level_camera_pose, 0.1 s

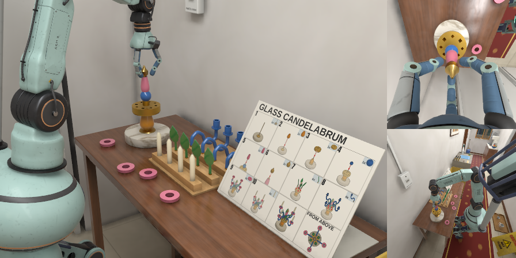R -182 400 1537, 0 100 -1, -99 0 -13, 37, tips 0 -26 147, 23 13 146, -23 13 146. Base. Camera 669, 0 38 93, 100 1 0
R454600634500600499401500487037t500500500i500500500m500500500 B500500500

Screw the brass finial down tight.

R454600634499600499416499445028t500505500i497498500m504498500
